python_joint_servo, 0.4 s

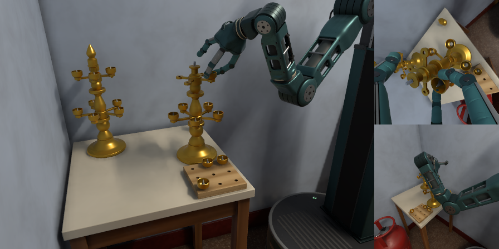R joints -18 42 111 -76 -102 -142, 558 -38 1033, 33 -45 -83, -21 82 -53, 71, tips 0 -80 153, 10 6 152, -34 20 153. Torso joints 565. Base. Camera 893 815 1252, -25 -88 -41, -96 29 -3
arm.servo_j([-0.308, 0.738, 1.930, -1.330, -1.788, -2.474])
arm.gripper.move(0.071)
arm.move_thumb(0.000, -0.080, 0.153)
arm.move_index(0.010, 0.006, 0.152)
arm.move_middle(-0.034, 0.020, 0.153)
torso.move(0.565)
base.move(0.000, 0.000, 0.000)

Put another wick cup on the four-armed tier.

arm.servo_j([-0.231, 0.702, 2.029, -1.278, -1.774, -2.549])
arm.gripper.move(0.056)
arm.move_index(0.006, 0.004, 0.150)
arm.move_middle(-0.029, 0.017, 0.152)
